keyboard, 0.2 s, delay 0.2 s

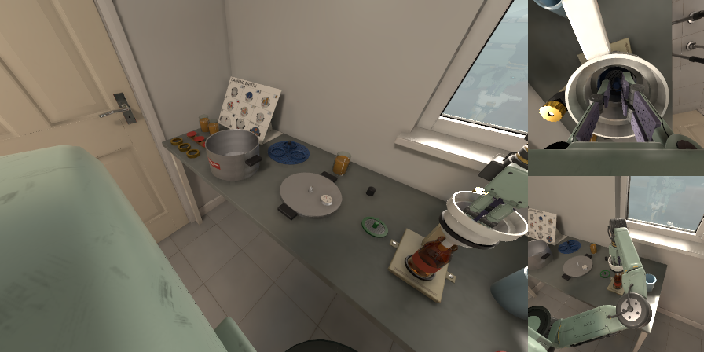R 435 325 233, 0 100 0, -87 0 -49, 17. Base. Camera 547, 0 65 76, 100 0 0

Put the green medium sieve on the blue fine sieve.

> r32
